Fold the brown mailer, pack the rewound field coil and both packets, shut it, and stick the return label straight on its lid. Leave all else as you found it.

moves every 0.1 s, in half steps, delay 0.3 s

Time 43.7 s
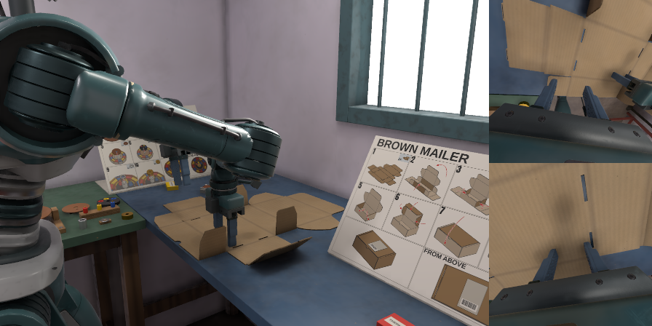C515 R491612483500600500557500418051e507539412 L457591531513598482555478420050e379518556

L490550583511500507500
L493560551
L497568522504500502500
L500560506
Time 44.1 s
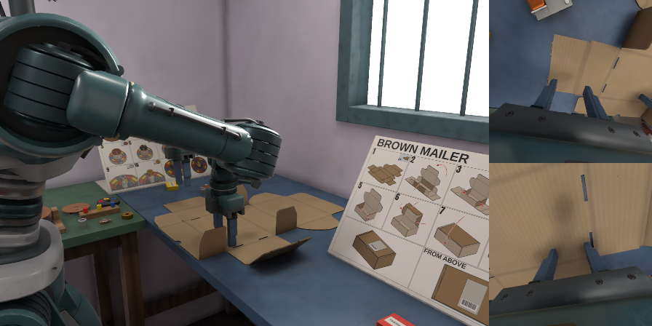C515 R491612483500600500557500418051e507539412 L454599553506599491556489418050e381520556

L500544500
L500524500
hold
hold
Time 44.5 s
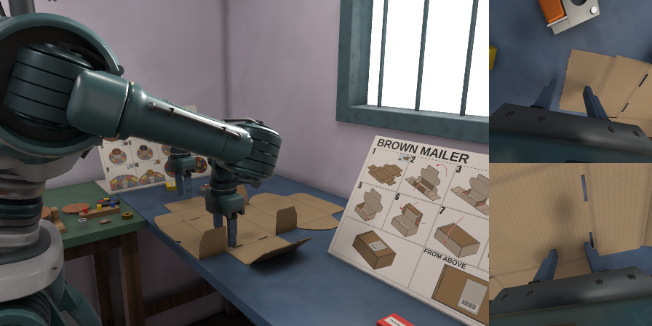C515 R491612483500600500557500418051e507539412 L453612558504600493556492418050e384524556

L502466500e490480503
L502428498
L502406498
L498410494
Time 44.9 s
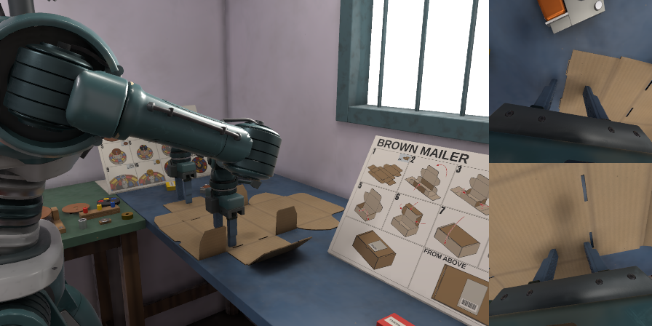C515 R491612483501600500557500418051e507539412 L453613558504600494556493418050e384523556

L494426474
L486448447
L478474417
L473492396
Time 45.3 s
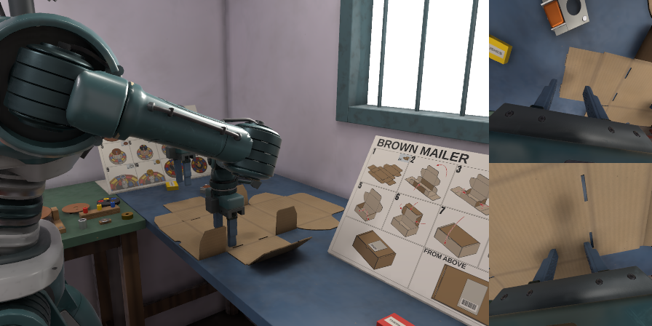C515 R491612483500600500557500418051e507539412 L453594557505600494556492418050e378517556

L472506388498498500500
L475520395
L481546425
L489572455e526518502
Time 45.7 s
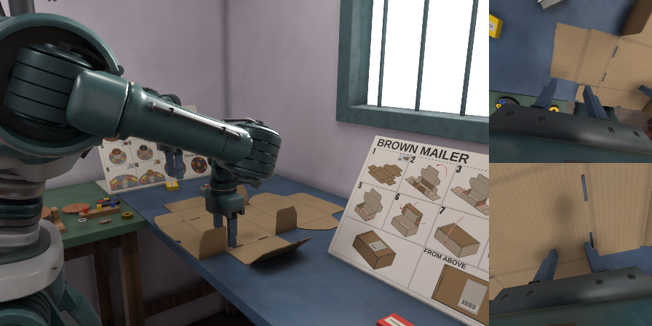C515 R491612483500600500557500418051e507539412 L448589538505600494557492418050e374516555

L497586478e532522502
L503586492500500500500e530530500
L502572498
L502550500
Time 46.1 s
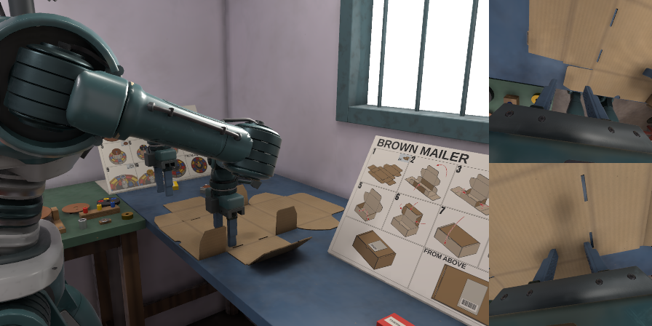C515 R491612483500600500557500418051e507539412 L445600523505600493557492418050e379520556

L502526500
hold
hold
L504506494
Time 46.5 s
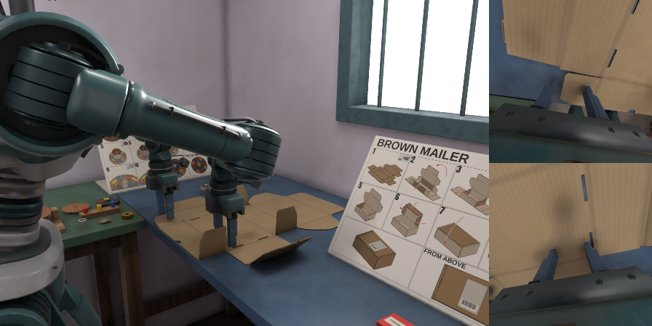C515 R491612483500600500557500418051e507539412 L445613523505600493557492418051e382525555

L507504489
L511504483
L515502481
L511502485
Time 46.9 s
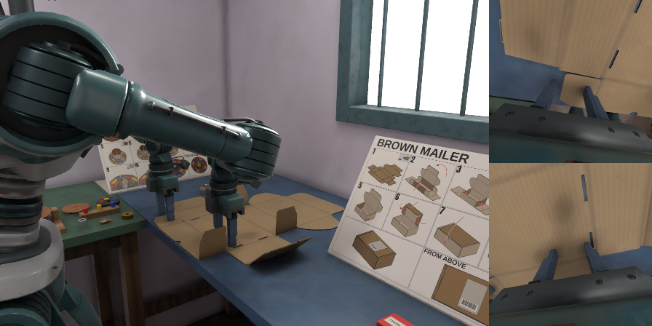C515 R491612483501600500557500418051e507539412 L445613522504600495557493418052e383525555

L507500491
L505488492494500496500
L505474492489500493500
L506462494485500489500
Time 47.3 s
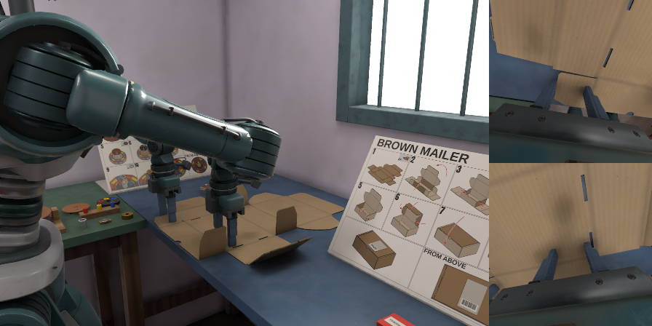C515 R491612483501600500557500418051e507539412 L447613520504600495557493418051e385526555

L509458491481500485500
L513456485475500484500
L517454479471500480500
L524458468473500480500
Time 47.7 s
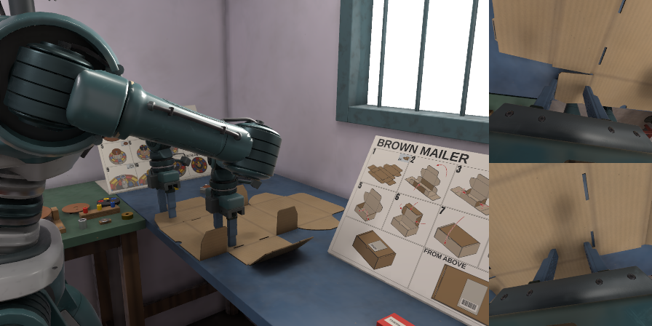C515 R491612483501600500557500418051e507539412 L447608519509599487557484419051e379523555

L531468460477500482500
L537482451483500487500
L538496445487500493500
L537512447492500495500
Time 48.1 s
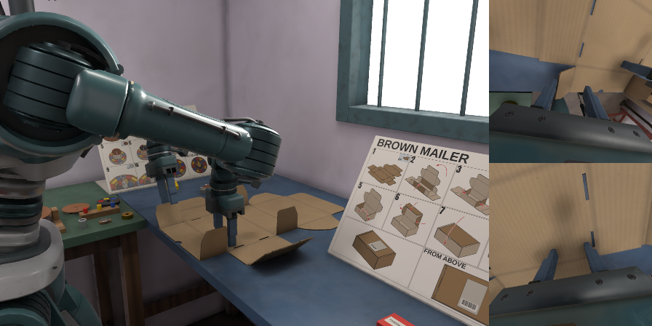C515 R491612483501600500557500418051e507539412 L451599514522592468553461425051e374520555

L533526454494500494500e544522503
L526534464494500494500
L520536475494500496500
L511536483496500498500
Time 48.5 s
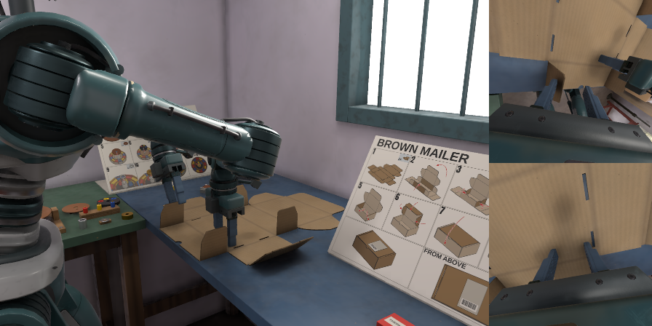C515 R491612483500600500557500418051e507539412 L459599503528588461551452428051e382524555

L505530492498500498500
L502520496
L502506500
L502468502504500504500
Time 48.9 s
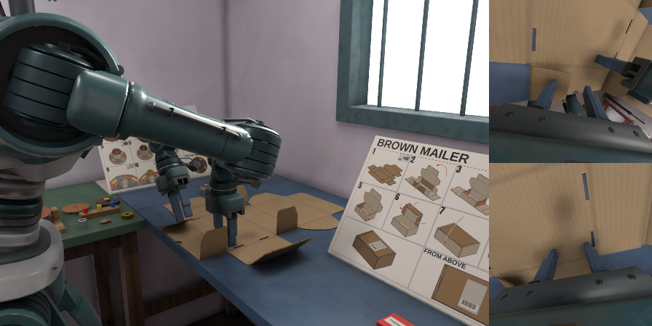C515 R491612483500600500557500418051e507539412 L463606497530586458549448430050e387529555

L501430508509500507500
L499414516511500507500
L496422526513500509500
L492450555517500513500
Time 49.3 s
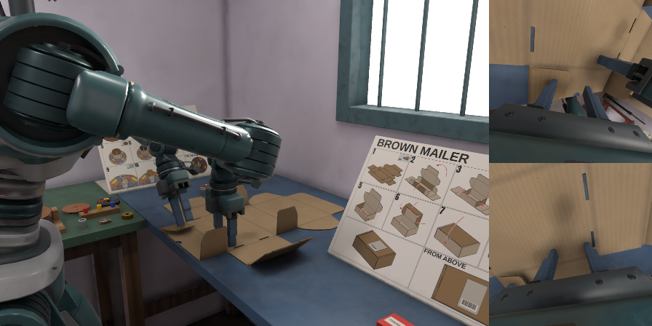C515 R491612483500600500557500418051e507539412 L463603497529587459550450429051e387526555

L486476585519500515500
L481494606519500515500
L479506612519500515500
L482518613519500513500
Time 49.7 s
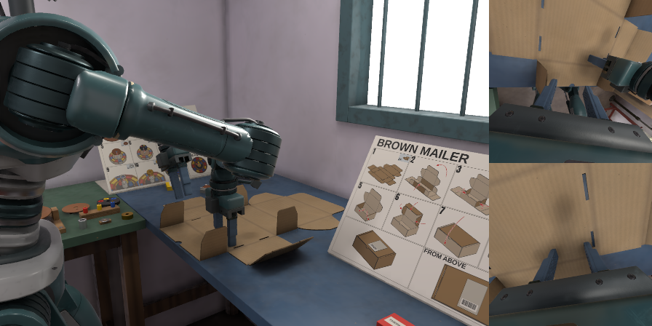C515 R491612483500600500557500418051e507539412 L461589506522593470553463424050e384520556

L483528611517500511500e490488501
L483534611515500509500
L485536609513500509500
L487544599511500509500
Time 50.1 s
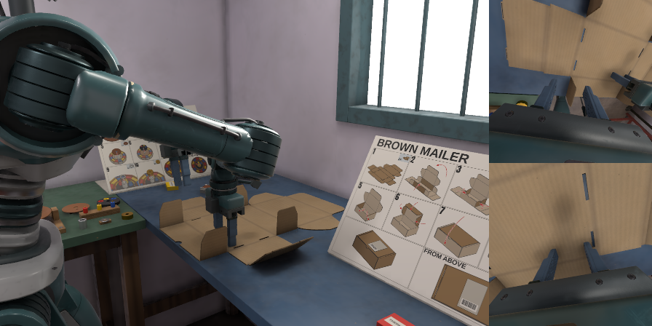C515 R491612483500600500557500418051e507539412 L457591530512598483556479420050e380518556

L490552583511500507500
L493562551
L495568522504500502500
L500560506
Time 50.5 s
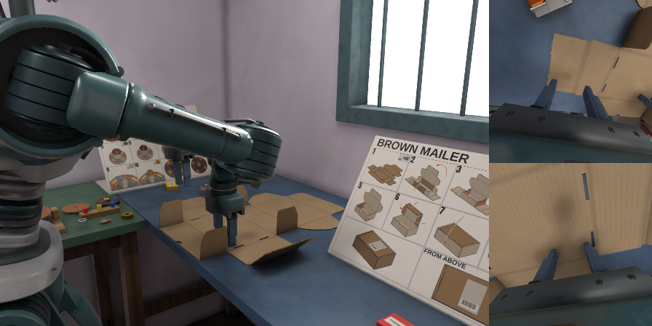C515 R491612483500600500557500418051e507539412 L454599552506599491557489419050e381519556

L502544500
L502522500
L500508500
hold
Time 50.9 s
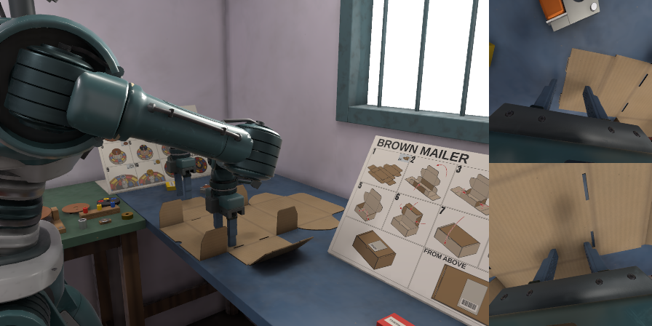C515 R491612483500600500557500418051e507539412 L453612557504600493557492419050e385523556

hold
L504504494
L509504485
L513504479
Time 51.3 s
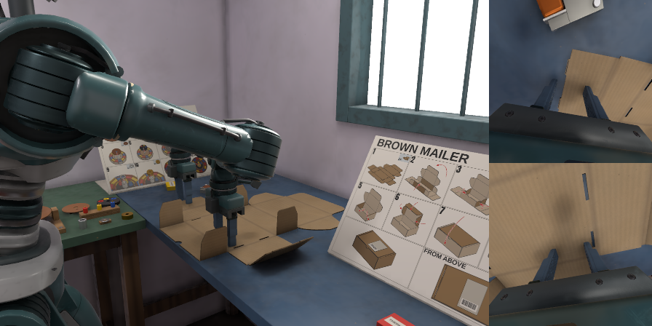C515 R491612483501600500557500418051e507539412 L453613557504600494557492418050e385523556

L512502477
L511502481
L507500489
L505488492494498496500
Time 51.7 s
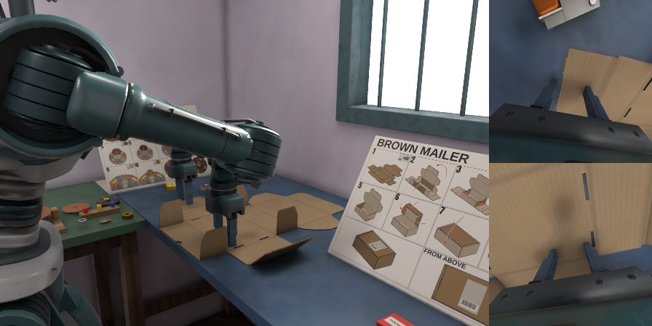C515 R491612483501600500557500418051e507539412 L454613555504600495558493418051e386524556

L505472492489498493500
L507460491487500489500
L509458487483502489500
L515454481481500487500
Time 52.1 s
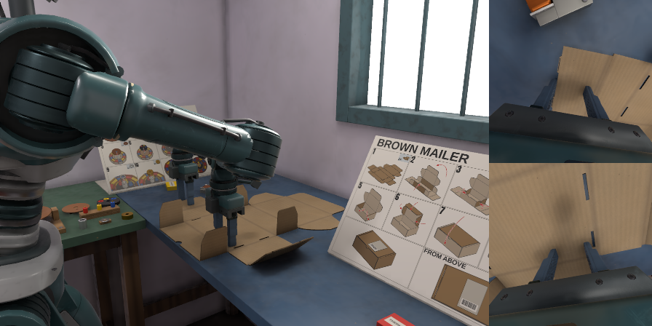C515 R491612483500600500557500418051e507539412 L455612553505600493558491419051e385523556

L518450475481500485500
L524450466481500487500
L533454456483500489500e504486502
L540462445487500491500e516490503
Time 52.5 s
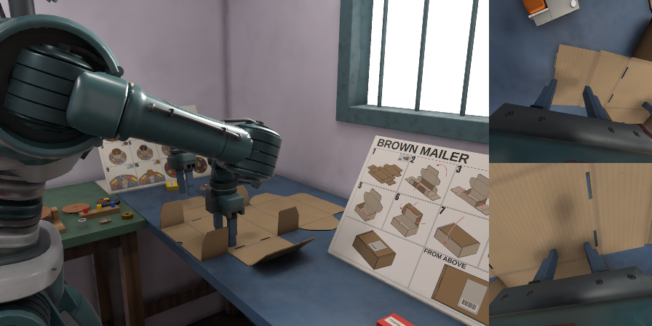C515 R491612483500600500556500417051e507539412 L457603551513597482557477421050e380520556

L546468437491500493500e524500502
L546474435
L546478439498500500500
L535486452
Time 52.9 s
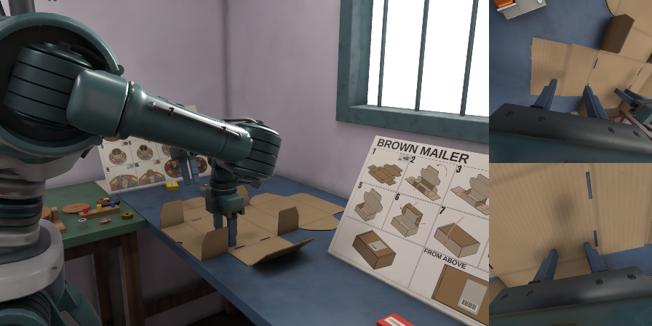C515 R491612483501600500556500417051e507539412 L464593540521594471554465424050e383519556

L520490475
L495476510502500502500
L477460540506500506500
L481452549511500511500
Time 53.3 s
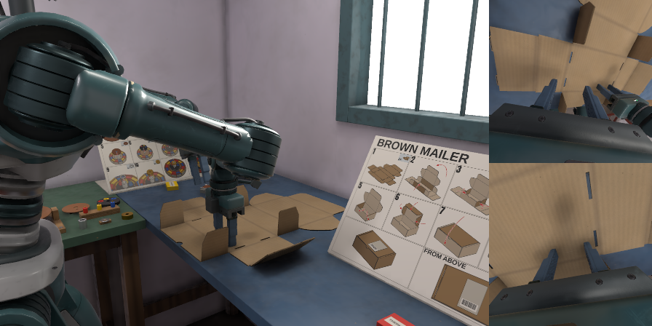C515 R491612483500600500556500417051e507539412 L473589529521593470554463424050e389520557

R500502498 L503456546513502519482
R500470498 L543478541512504527500
R500432500 L573502539508504532500e628500489
R500414500e522454495 L585514534506504532500e645500474
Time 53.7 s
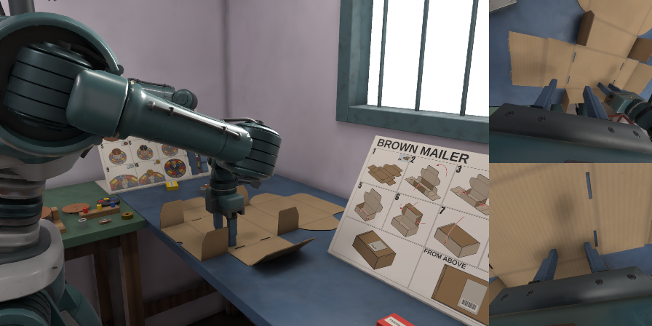C515 R491612483501600500556500417051e507539412 L470581536516596476556471422050e389517557

R500418494502500498479e520454493 L584516532506502532500
R497432480507500487500 L578520527506502528500
R491450462515500479500 L569526519505502522500
R488462445520498471500 L561534512505502516500
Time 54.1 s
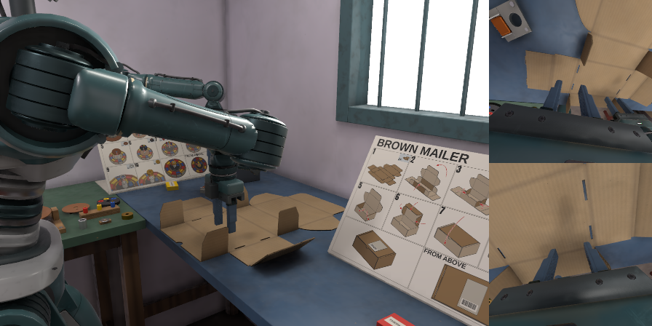C515 R491599482500600500557500418050e511531410 L484581544493598481558488419032e418517552

R485470425527498460500 L554548500
R478476415531498456500 L542552495502502504500
R473488422529498458500 L522534497
R466504444524498466500e498516496
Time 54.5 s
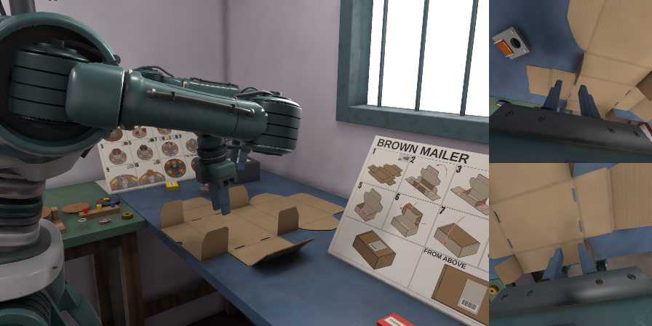C515 R489588473519597512557500418030e516526399 L499586548478596484558499419032e441521538

R458530477515500481500e488532523
R462542499506500494500
R480528503
R496510500500500500500
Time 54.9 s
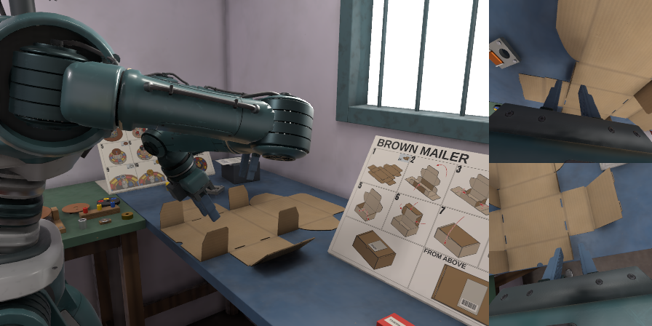C515 R483587458544584531558500419030e516529397 L503592547477596484558501418032e446523532

hold
R500500500
R502496506496500502521 L492498501500500498518
R511486517491500511500 L470490504502500494500
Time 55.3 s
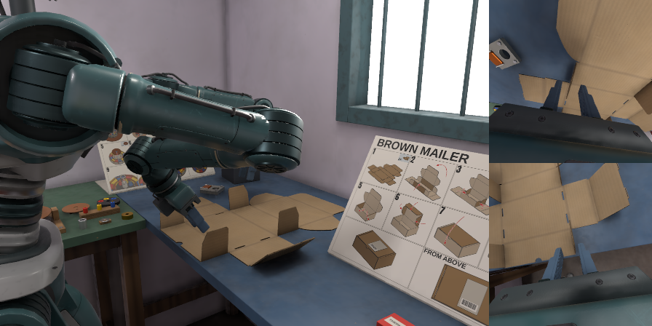C515 R480592459546583532558500418030e515532399 L503592547477596484558501418032e446523532

R518478529487500519500 L451482509503498492500
R529480540482500525500 L433484513503498490500
R538492556472500534500 L415492514503500488500
R545500567469500542500 L399500517505500484500e366484563
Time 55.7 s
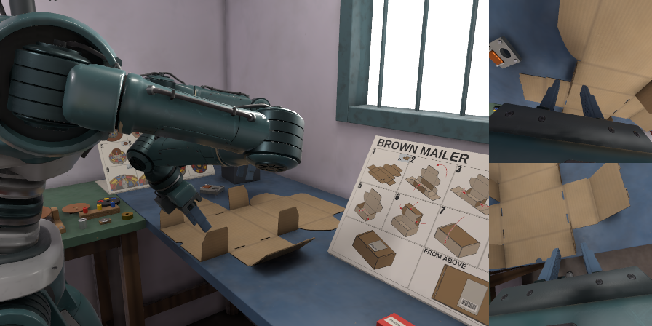C515 R481590461541587529558500418048e516529398 L499591548480597485558500418048e436522542

R541514569471500544500 L389502518505498482500e355482550
R536532558474498538500 L383502516505498482500e354482534
R522560535484498525500 L387508516505500484500
R511582515493500511500 L399520515505500486500
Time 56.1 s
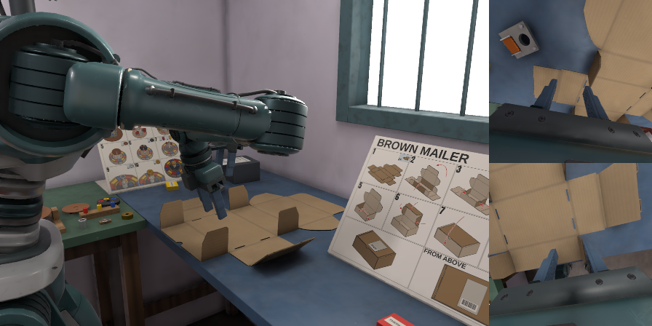C515 R489589474516598510558499418051e515526403 L480589551490599489558497419050e408518555

R504588502 L429548511503500490500
R500578500500500500500e484532507 L458574507502500494500
R500558498 L482588503
R500538500 L494584502
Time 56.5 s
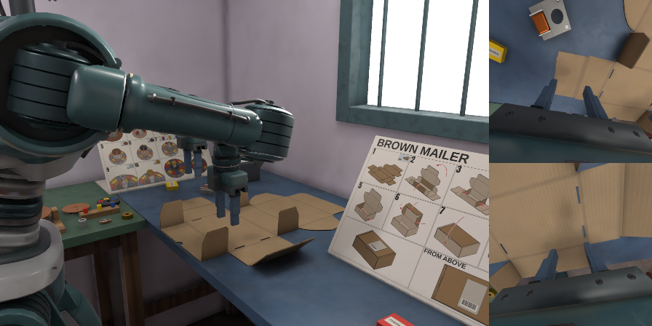C515 R493602481500600500558500419051e510534409 L457592555503600494558493419050e383517557

R500520500 L500568500
L502548500
L502526500
hold
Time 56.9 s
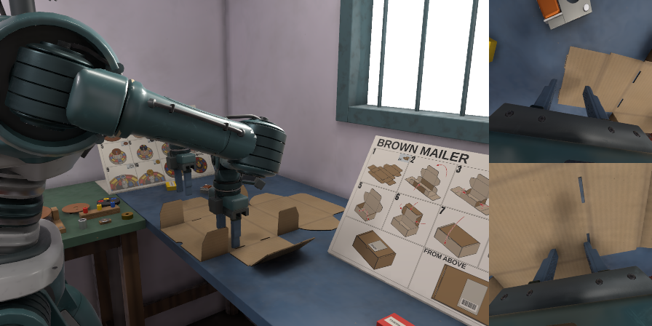C515 R493612480500600500558500419051e508538410 L454610555504600494558492419050e385522556

hold
L506506494
L509504489
L513504483
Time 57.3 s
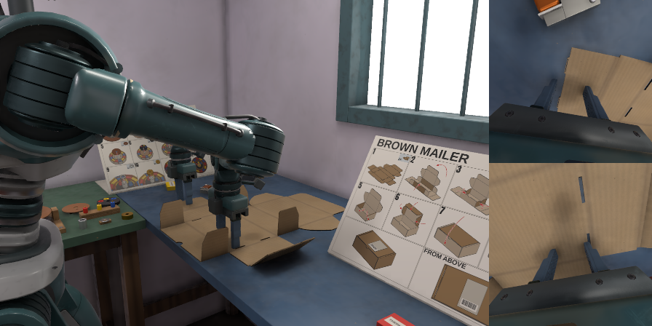C515 R493612480500600500558500419051e508538410 L454613555504600494558493419050e386523556

L515504481
L511502485
L509500489496500496500
L505488492494500494500
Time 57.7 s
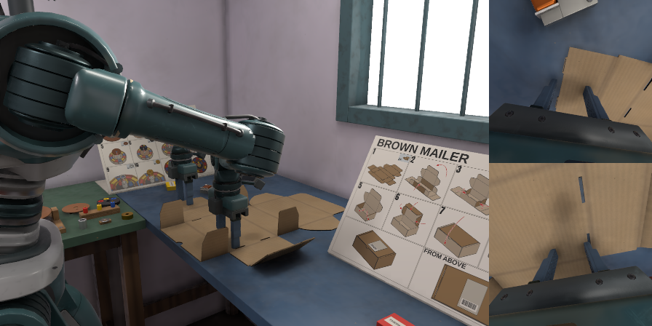C515 R493612480500600500558500419051e508538410 L455613554504600495558494419051e387523556

L507472491489500493500
L507462489485500491500
L511458485483502489500
L517454479481502487500
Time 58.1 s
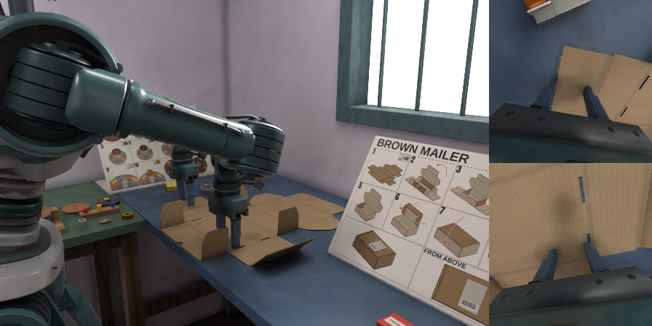C515 R493612480500600500558500419051e508538410 L455612553506600493558491419052e385522556

L520448473479500485500
L528450464481500485500
R500510498 L533454456483500489500
L540460445487500491500e516492503
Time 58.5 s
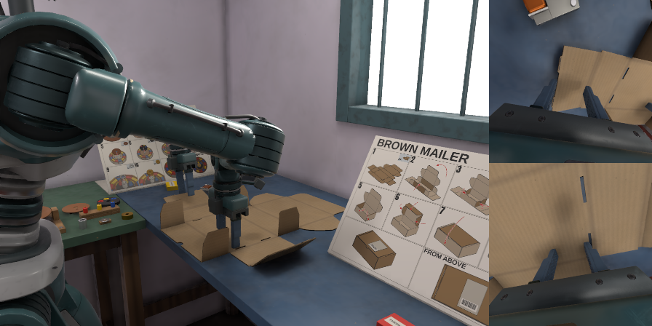C515 R493612481500600500558500419051e508538410 L457603550513597482557478421050e381520556

L546466437490500495500
L550472435
L546480439
L533486454
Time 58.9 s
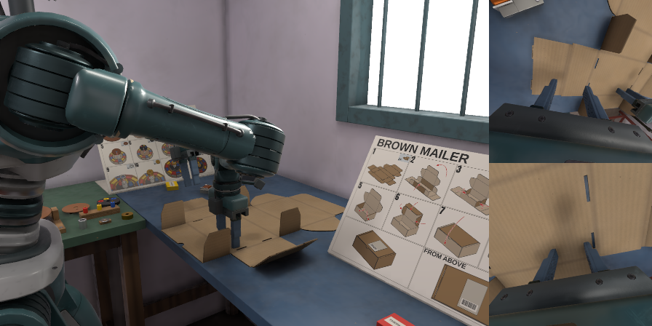C515 R493612481500600500558500419051e508538410 L465593539521594472554465424050e383519556

L518488475
L497476508504500502500
L479460540506500504500
L481452551511500511500
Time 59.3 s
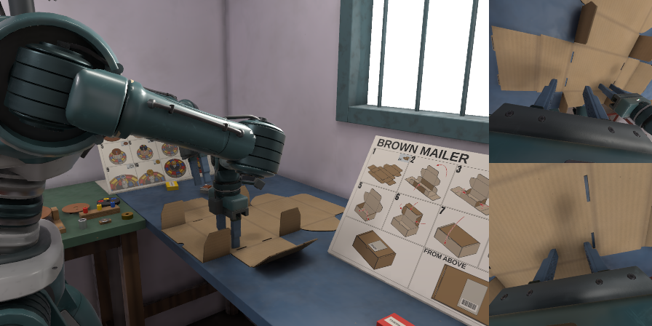C515 R493612481500600500558500419051e508538410 L473589528521593470554464424050e390520557

R500504498 L503456546513502519482
R500472498 L543478541512504527500
R500436498 L573502539508504532500e627500487
R502416500 L585514534506502532500e645500474
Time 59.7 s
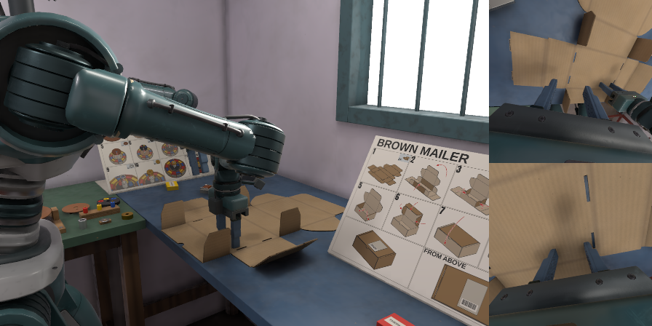C515 R493612481500600500558500419051e508538410 L470581535516596476556471422050e390516557

R500418494502500498479 L584518532506502532500e648500458
R495434480507500489500 L578522527506504528500
R492448464515500479500 L572524521505504522500
R484462447520500471500 L561534512505502516500
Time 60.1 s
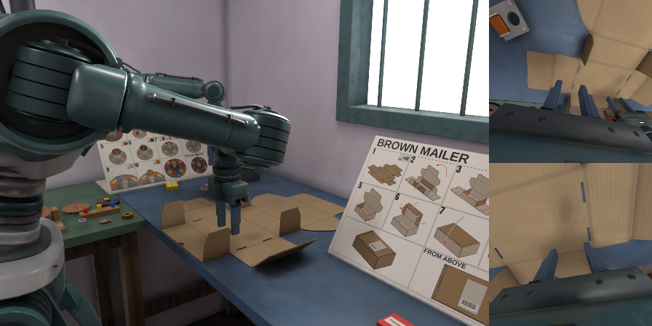C515 R493599480500600500558500419051e512530408 L485581543493598481559489420032e419516552

R479468427527500460500 L554548500503500510500
R474476418533500454500e516484447 L542552495502500504500
R469488426531500458500e506500470 L522532497
R462506446524500468500e496522496 L506512500
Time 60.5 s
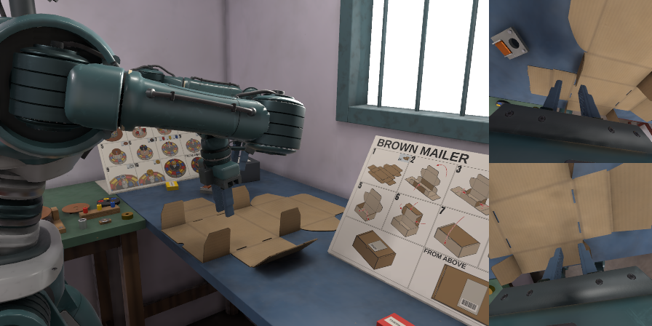C515 R491589471518598513558500419030e517525397 L499587547478596484558500419032e442521537

R456532477515500483500e485540521
R462540497506500494500
R480526503
R494508502500500498500
